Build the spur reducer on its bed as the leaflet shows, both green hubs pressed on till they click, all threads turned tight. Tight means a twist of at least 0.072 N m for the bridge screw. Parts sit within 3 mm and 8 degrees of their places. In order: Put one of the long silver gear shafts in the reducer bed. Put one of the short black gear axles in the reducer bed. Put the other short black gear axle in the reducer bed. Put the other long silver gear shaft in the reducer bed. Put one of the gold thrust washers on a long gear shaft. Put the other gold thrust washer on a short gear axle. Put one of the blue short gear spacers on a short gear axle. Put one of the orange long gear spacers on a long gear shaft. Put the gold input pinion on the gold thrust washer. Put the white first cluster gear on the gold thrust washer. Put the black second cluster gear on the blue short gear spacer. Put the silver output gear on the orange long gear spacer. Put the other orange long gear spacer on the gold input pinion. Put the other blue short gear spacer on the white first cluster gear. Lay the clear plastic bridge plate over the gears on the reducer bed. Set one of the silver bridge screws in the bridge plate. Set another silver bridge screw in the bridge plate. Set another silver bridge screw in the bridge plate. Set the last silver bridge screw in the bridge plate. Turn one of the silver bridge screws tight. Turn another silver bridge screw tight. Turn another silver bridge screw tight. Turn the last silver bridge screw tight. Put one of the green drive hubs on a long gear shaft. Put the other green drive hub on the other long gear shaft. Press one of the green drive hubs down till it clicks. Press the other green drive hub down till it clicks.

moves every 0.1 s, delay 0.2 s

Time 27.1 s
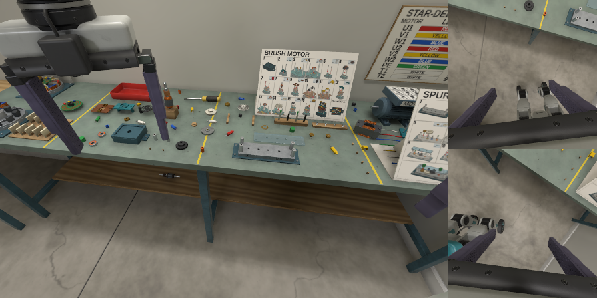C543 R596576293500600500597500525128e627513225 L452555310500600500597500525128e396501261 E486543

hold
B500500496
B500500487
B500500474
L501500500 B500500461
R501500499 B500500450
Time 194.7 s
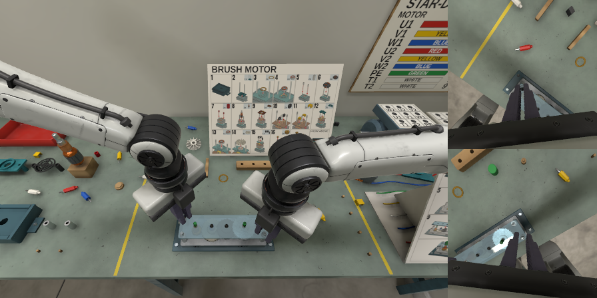C548 R519618286500600500582500443018e593548290 L471617296500600500575500567008e404515292 E500548

R500500500500442500500 L501500501500558500500e500503501
R500500500500441500500 L501500501500559499500
R500500500500441499500e499491502 L501500501500559499500e500502500
R500500500500442499500 L501500501500558499500
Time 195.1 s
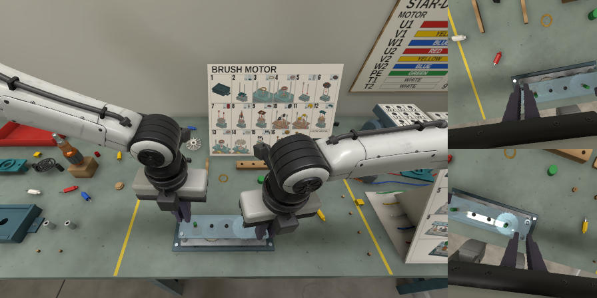C548 R519617286500600500596500528018e594544290 L471617296500600499599500485008e404516292 E500548

R500500500500442500500 L501500501501558499500
R500500500500442500500 L501500501501559499500e501502500
R500500501500442500500 L501500501500559500500
R500500500500441500500e499492501 L501500501500559500500e499499500
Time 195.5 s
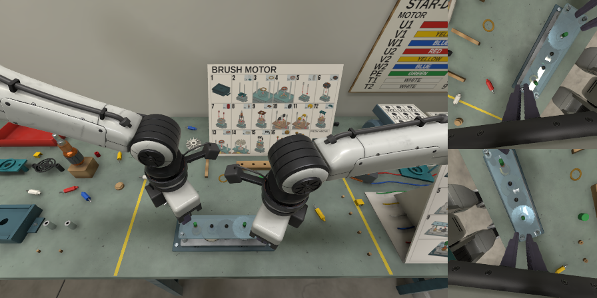C548 R519618286500600500539500592018e593542291 L471617296500600499550500414008e403518292 E500548

R500500500500441500500 L501500501500559499500
R500500500500442500500 L501500501500558499500
R500500500500442500500 L501500501500558499500e499500500
R500500500500442500500 L501500501500559499500
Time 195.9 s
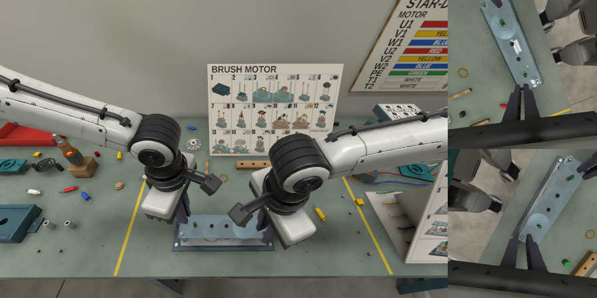C548 R519617286500600500453500588018e593538291 L471617296500600499464499407008e403518292 E500548

R500500500501442500500e498493502 L501500501501559499500
R500500501501441500500 L501500501500558499500
R500500501500441500500 L501500501500558499500e501501500
R500500500500442500500 L501500501500559499500
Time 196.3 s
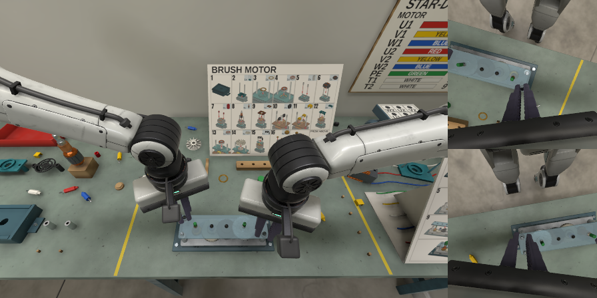C548 R519618286500600500405500530018e592536292 L471618296500600499409499459008e403519292 E500548

R501500500500442500500 L501500501500559499500
R501501500500446499482e498494500 L501500501500555499510e500500500
R500501500500466499500 L501500501500534499509
R499500500500488500500
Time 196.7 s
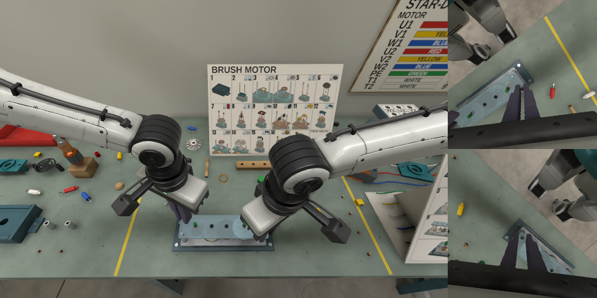C548 R519618286500600500423500436018e592534292 L471618296499600499416500555008e402520292 E500548

hold
L500500500500500500500
hold
R501500500500504500500 L499500499500496500500
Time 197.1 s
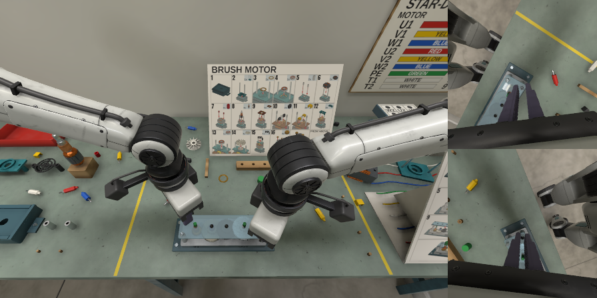C548 R518618286500600500446500416008e591533292 L471618297500600499437500577017e403520292 E500548

R501500500500525500500 L500500499500475500500
R501500500500547500500 L500500500500453500500
R501500500500557500500e501503499 L500500500500443500500e502499500
R500500500500558500500 L500500500500442500500
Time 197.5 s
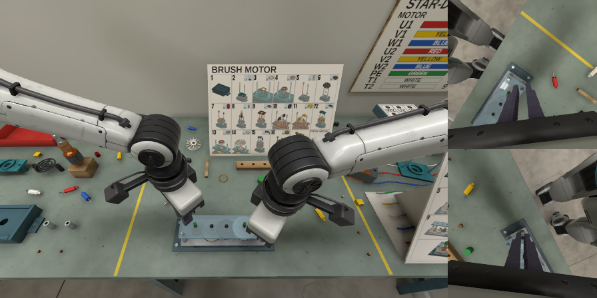C548 R519618286500600500433500426008e592534292 L471618296500600500425500566017e402520292 E500548

R500500500500558500500 L500500500500442501500e502497500
R500500500500558501500 L500500500500441501500
R500500500500559501500e501504500 L500500500501441500500
R500500500500559500500 L500500500501442500500e501497500
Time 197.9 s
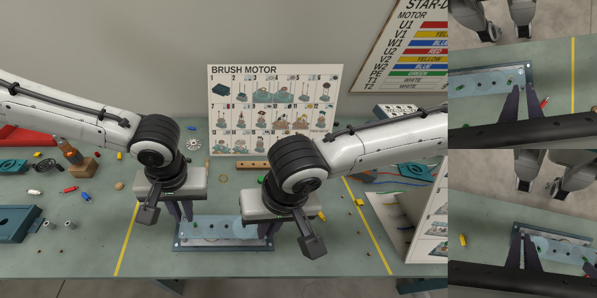C548 R519618286501600500400501492008e592536292 L471618296500600499400500496017e402519292 E500548

R499500500500558500500 L500500500500442500500
R499500500500558500500 L500500500500441500500e501497500
R499500500500559500500 L500501500499441500500
R499499500500559501500 L500500500499442500500e502498500
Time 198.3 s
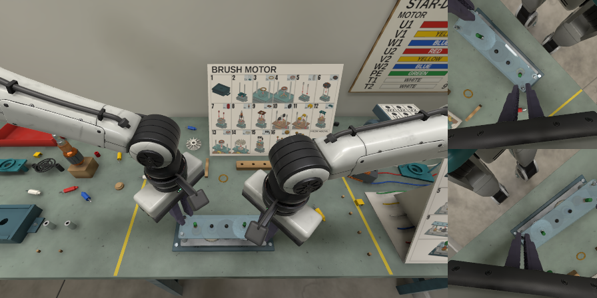C548 R519618286500600500440500580008e592538291 L471617296500600500449500414017e403518292 E500548

R499499501500558501500 L500500500500442501500
R499499501500558501500 L500500500500441501500
R499499501500559500500 L500500500500441500500e501497500
R499499501500559500500 L499500500500442500500
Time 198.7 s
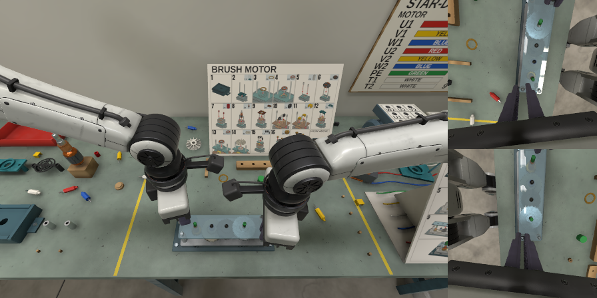C548 R519618286500600500514500599008e593541291 L471617296500600500525500403017e403517292 E500548

R499499502501559500500e501503500 L500500500500442500500
R499499502501559501500 L500500500500441500500e501496499
R499499502501558501500 L500500500500441500500
R500499502501558500500 L500500500500442500500
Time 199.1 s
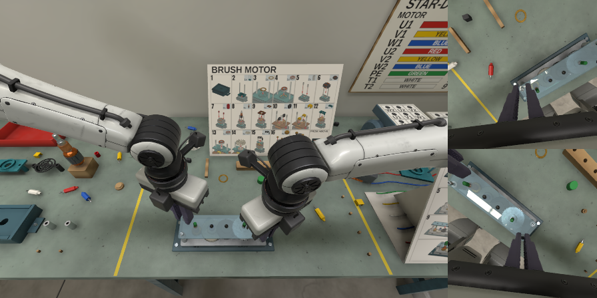C548 R519618286501600500591500541008e593543291 L471617296500600500595500469017e403517292 E500548

R500499502501559500500 L500500500500442500500e501498500
R500499502501555500510 L500500500500445500483
R500499502500534500500 L500500500500466500500
R500499502500512500500 L500500500500488500500
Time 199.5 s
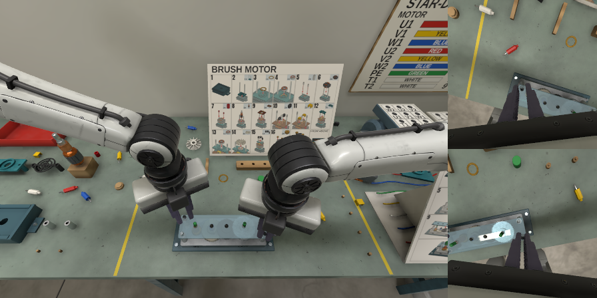C548 R519618286501600500590499455008e593547290 L471617296500600500584500554017e404515292 E500548

hold
R501500500
hold
hold
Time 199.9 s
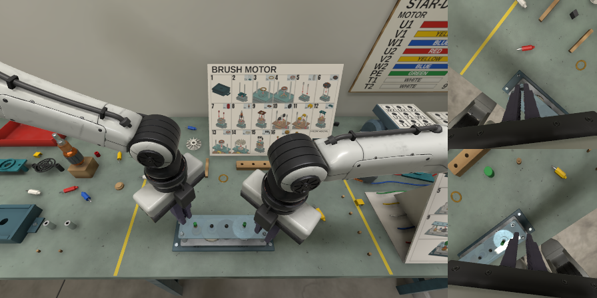C548 R518617286500600500572500430018e593548290 L471617296500600500563500577008e404515292 E500548

hold
R500500500500475500500 L501500501500525500500e500499500
R500500500500450500500e500490502 L501500501500550500500
R500500500500442500500 L501500501500558499500
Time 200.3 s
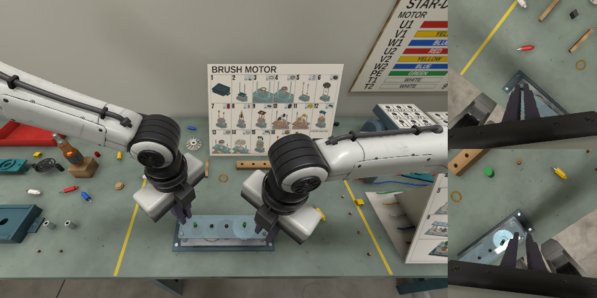C548 R519617286500600500572500431018e593548290 L471617296500600500564500577008e404515292 E500548

R500500500500442500500 L501500501500559499500e498503500
R500500500500442500500 L501500501500560499500
R500500500500441500500 L501500501500560500500e500501501
R500500500500441500500 L501500501500559499500
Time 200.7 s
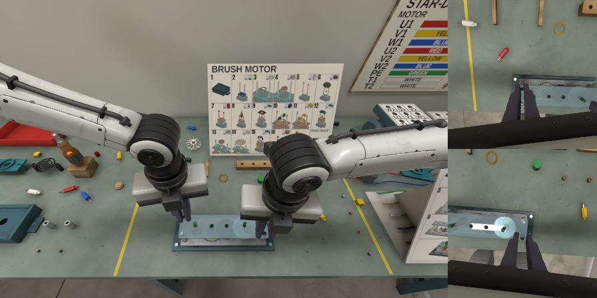C548 R519617286500600500600500505018e593544290 L471617296500600500600500507008e404516292 E500548

R500500500500442500500 L501500501500559499500
R500500500500442499500 L501500501500559499500e500502500
R500500500500441499500 L501500501500559499500
R500500501500441500500e499491501 L501500501501560499500e501501500
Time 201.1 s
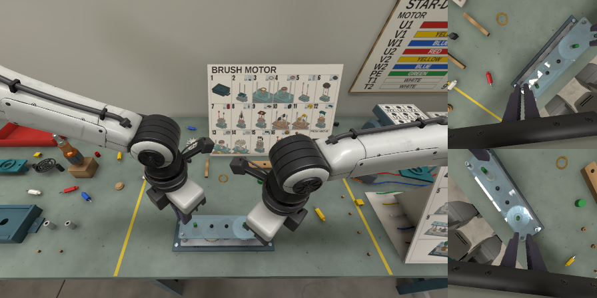C548 R519618286500600500559500581018e593542291 L471618296500600499568500427008e403518292 E500548

R500500500500442500500 L501500501501560499500
R500500500500442500500 L501500501500559499500
R500500500500441500500 L501500501500559499500e501502500
R501500500500441500500 L501500501500559499500
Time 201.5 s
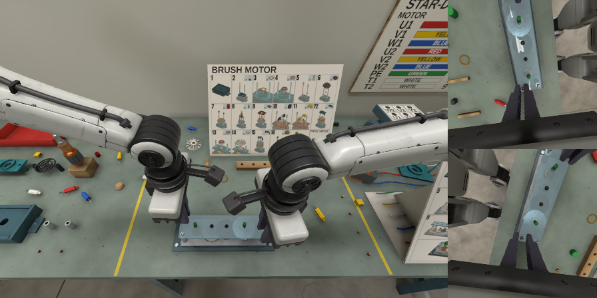C548 R519618286500600500475500597018e593539291 L471618296500600500486500401008e403518292 E500548

R500500500500442500500e499493501 L501500501501559499500e501501500
R500500501500442500500 L501500501501559499500
R500500500500441500500 L501500501500560499500
R500500500500441500500 L501500501500559499500e498500499
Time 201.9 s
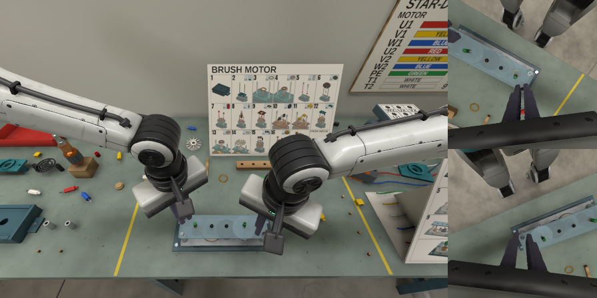C548 R519618286500600500414500551018e592537292 L471618296500600499421499439008e403519292 E500548

R500500500500442500500e498493501 L501500501500559499500e499498499
R500500500500442500500 L501500501500559499500
R500500500500445500482 L501500501500555499510
R500500500500466500500 L501500501500534499500
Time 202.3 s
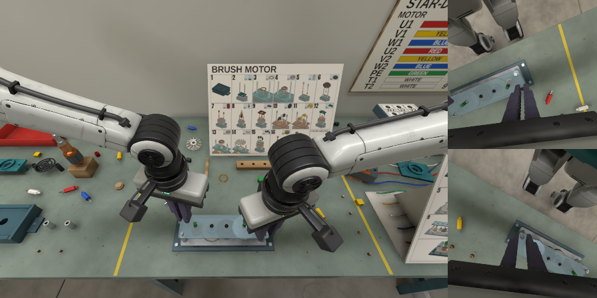C548 R519617286500600500411500455018e592534292 L471617296500600499406500535008e403519292 E500548

hold
R500500500500499500500
R500500501500500500500 L500500499500500500500
hold
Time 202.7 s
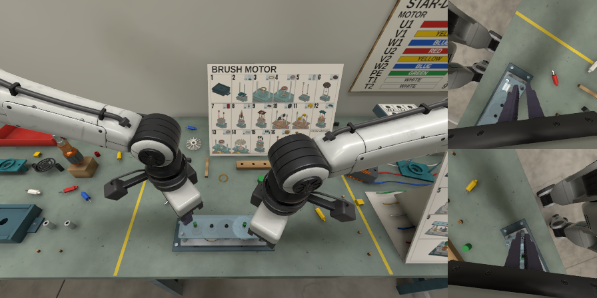C548 R519617286500600500446500416008e591533292 L471617296500600500437500577018e402520292 E500548

R500500501500504500500 L500500500500496500500
R500500501500525500500 L500500500500475500500e501496500
R500500500500547500500 L500500500500453500500
R500500500500557500500 L499500500500444500500
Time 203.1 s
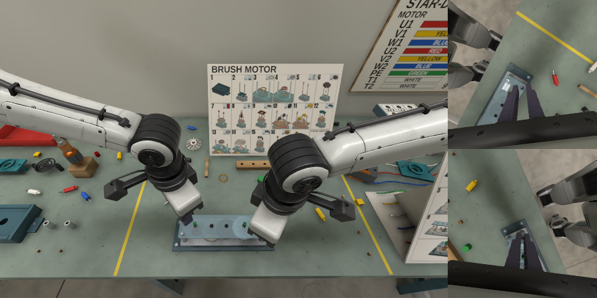C548 R519617286500600500444500417008e591533292 L471617296500600500435500576018e402520292 E500548

R500500500500558500500e501503499 L499500500500442501500e501498500
R500500500501558500500 L500500500500441501500
R500500500501558500500 L500500500500441500500e503498500
R500500500500559500500 L500500500500442500500
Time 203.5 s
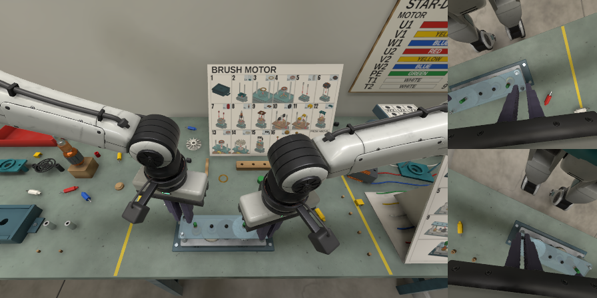C548 R519618286500600500404500471008e592535292 L471618296500600499402500519018e402520292 E500548

R500500500500559501500 L500500500500442500500
R499500500500558501500e501504499 L500500500500441501500e502497500
R499500500500558500500 L500500500500441501500
R499500500500559500500 L500500501500442500500
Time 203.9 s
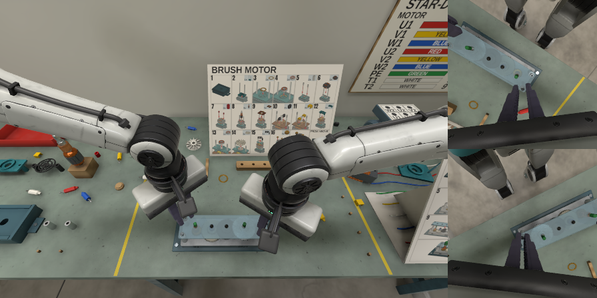C548 R519618286501600500417500556008e593538291 L471618296500600500424500435018e402519292 E500548

R499500501500559501500 L500500500500442500500e501497500
R499500501500558501500 L500500500500441500500
R499500501500558501500e501504499 L500500500500441501500
R499500501500559500500 L499501500500442501500
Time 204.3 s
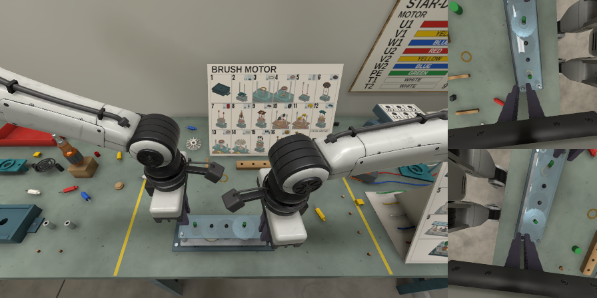C548 R519618286501600500503500600008e593540291 L471617296500600500514500401018e403518292 E500548

R499500501500559500500 L500500500500442500500e503497500
R499500501501559501500 L500500500500442500500
R499500501501559501500 L500500500500442500500e502497500
R500500502500558500500 L500500500500441500500
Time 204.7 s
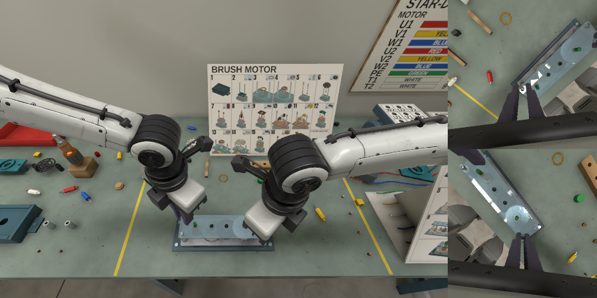C548 R519618286501600500580500561008e593543291 L471617296500600500586500448018e404517292 E500548

R500500502500558500500 L500500500500441500500e500496499
R500500502501559500500e502506499 L500500500500441500500
R500500502501555501510 L500500500500446500482
R500500502501534500500 L500500500500467500500
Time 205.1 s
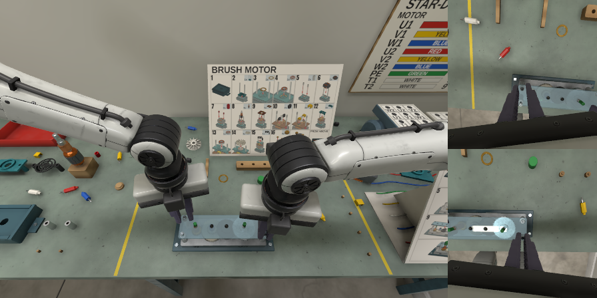C548 R519618286501600500597499476008e593546290 L471617296500600500594500534018e404516292 E500548

R500500501500512500500 L500500500500488500500
hold
hold
hold
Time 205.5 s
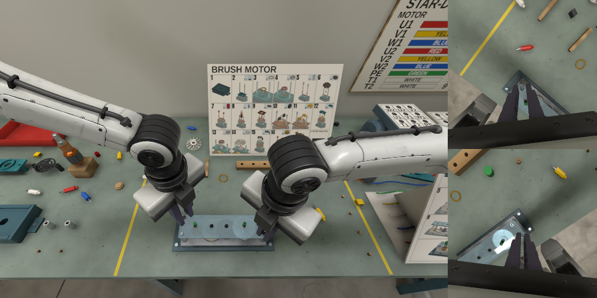C548 R519618286501600500572499431008e593548290 L471617296500600500565500576018e404515292 E500548

R501500500
hold
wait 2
R500500500500475500500 L500500501500525500500
R500500500500450500500e499491502 L500500501500550500500e499501500
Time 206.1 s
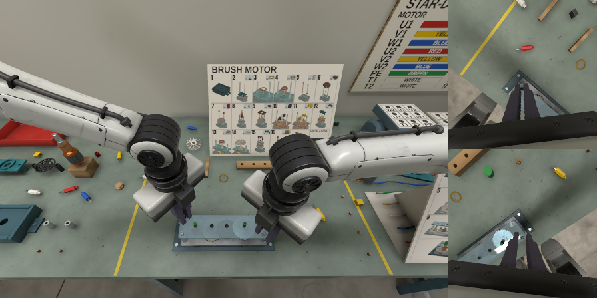C548 R519618286500600500572500430018e594548290 L471617296500600500564500577008e404515292 E500548

R500500500500442500500 L500500501500558499500
R500500500500442500500 L500500501500558499500e499502500
R500500500500442500500 L501500501500559500500
R500500500500441500500 L501500501501559500500
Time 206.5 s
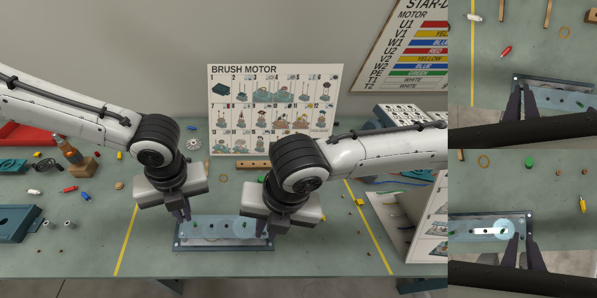C548 R519617286500600500600500493018e594545290 L471617296500600499598500518008e404516292 E500548

R500500500500441500500 L501500501500559499500e500502500
R500500501500442500500 L501500501500559499500
R500500500500442500500e497490502 L501500501500559499500
R500500500500441499500 L501500501501559499500e501502500
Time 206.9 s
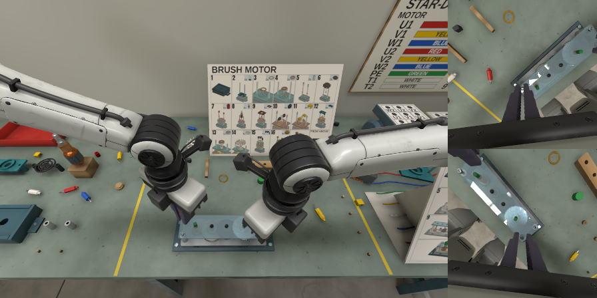C548 R519618286500600500575500566018e594543290 L471618296500600499582500443008e404517292 E500548

R500499500501441500500 L501500501501559499500
R500500500500442500500 L501500501500559499500e500500500
R500501500500442500500 L501500501500559500500
R500500501500442500500 L501500501500559499500
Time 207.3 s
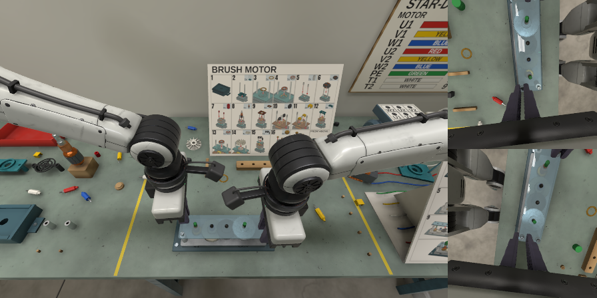C548 R519618286500600500485500599018e593539291 L471618296500600500496500400008e403518292 E500548

R500500501500441500500 L501500501500559499500e500501500
R500500500500441500500 L501500501500558499500
R500500500500442500500 L501500501501558499500
R500500500500442500500e498492501 L501500501501559499500e500502500
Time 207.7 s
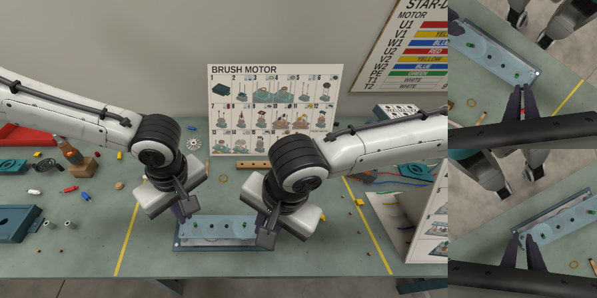C548 R519618286500600500414500551018e593537291 L471618296500600499420499440008e403519292 E500548

R500500500500441500500 L501500501500559499500
R500500500500441500500 L501500500500559499500e498500499
R501500500500442500500 L501500501500558499500
R501500500500446500482 L501500501500554500510
